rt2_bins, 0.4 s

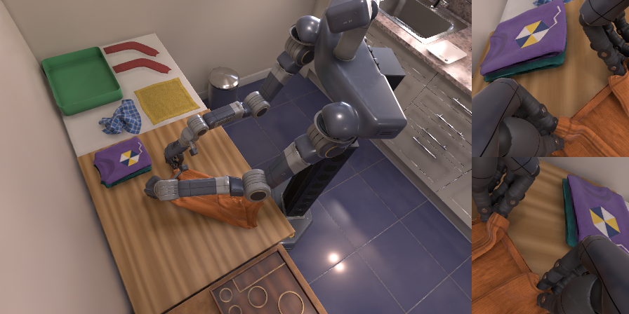R 572 50 844, -9 15 -98, 99 11 -7, 0, tips 15 39 125, 22 52 126, 3 50 125, -12 47 122, -27 49 110. L 620 167 845, -15 -8 -98, -77 63 7, 0, tips 15 -39 126, 22 -51 126, 4 -49 125, -12 -47 122, -28 -49 109. Base. Camera 466 710 1945, -12 -54 -84, -99 7 10

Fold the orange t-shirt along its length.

0 121 130 146 129 118 126 255 128 128 128 128 128 128 128 128 128 128 128 128 128 128 128 119 131 147 124 120 128 255 128 128 128 128 128 128 128 128 128 128 128 128 128 128 128 128 128 128
